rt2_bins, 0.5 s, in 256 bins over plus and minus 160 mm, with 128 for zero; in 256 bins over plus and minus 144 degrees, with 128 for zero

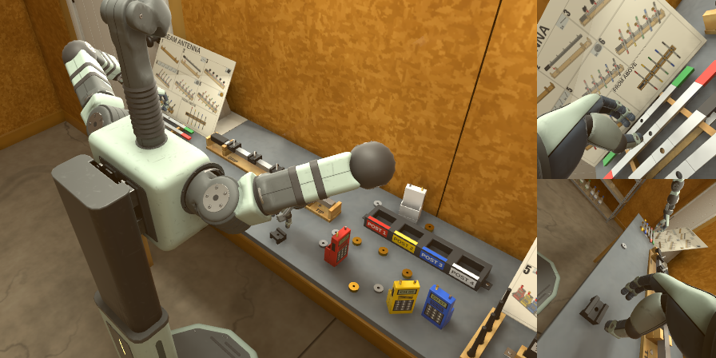R 331 -126 74, 1 1 -100, 21 98 1, 46, tips 12 10 105, 20 68 105, 6 69 105, -8 34 55. L 454 598 77, -1 0 -100, -100 0 1, 20, tips 13 -23 105, 20 -56 105, 5 -56 105, -8 -33 56. Base. Camera -377 -762 1031, 55 53 -65, 68 -73 -2

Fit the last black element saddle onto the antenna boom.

0 123 126 123 128 128 131 109 128 128 128 128 128 128 128 128 128 128 128 128 128 128 128 128 128 128 191 128 128 128 128 128 128 128 128 128 128 128 128 128 128 128
